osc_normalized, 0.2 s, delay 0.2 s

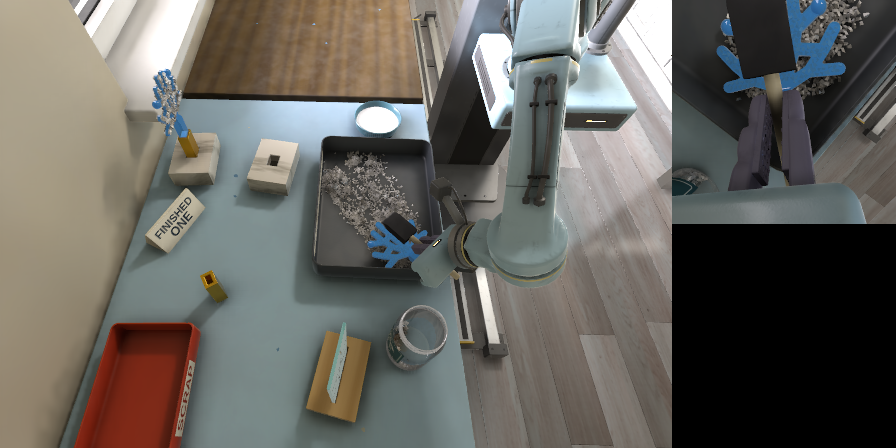R 575 -345 64, -43 -43 -80, -71 71 0, 9. Base. Camera 865 -497 614, -51 0 -86, -2 100 1

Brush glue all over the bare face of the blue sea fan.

[0.001, 0.001, 0.010, -0.046, 0.034, -0.002, 1.00, 0.000, 0.000, 0.000]
